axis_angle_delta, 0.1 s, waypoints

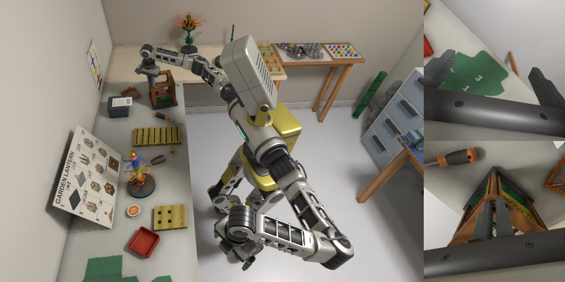R 345 -665 987, 0 0 -100, 75 -67 0, 7. L 335 397 1140, 0 0 -100, -33 94 0, 110. Base. Camera 520 595 1925, -28 -59 -76, -93 37 5

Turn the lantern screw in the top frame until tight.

right position: 0.1 0.0 -0.1; rotation: 0.05 -0.46 0.88 0.4; gripper: 1.6
left position: 0.0 0.0 0.0
base: 0.0 0.0 0.0
